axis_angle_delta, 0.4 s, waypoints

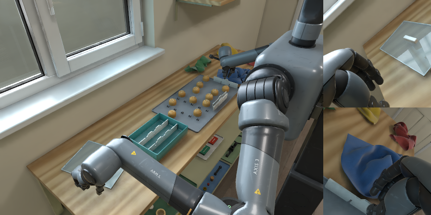R 492 -558 69, -1 0 -100, 1 -100 0, 14, tips 17 32 123, 25 62 125, 6 62 124, -13 40 67. L 399 540 168, 0 0 -100, -100 0 0, 29, tips 17 -24 123, 26 -70 125, 6 -70 124, -13 -40 67. Base. Camera -57 740 801, 52 -62 -59, -77 -64 -1

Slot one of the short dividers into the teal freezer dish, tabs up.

right position: -0.1 0.0 -2.2; rotation: -0.07 -0.63 -0.77 0.3; gripper: 1.4; thumb: 0.0 0.0 0.0; index: 0.0 0.0 0.0; middle: 0.0 0.0 0.0; ring: 0.0 0.1 0.0
left position: 0.0 0.0 0.0; gripper: 2.9; thumb: 0.0 0.0 0.0; index: 0.0 0.0 -0.1; middle: 0.0 0.0 0.0; ring: 0.0 0.0 0.0
base: 0.0 0.0 0.0
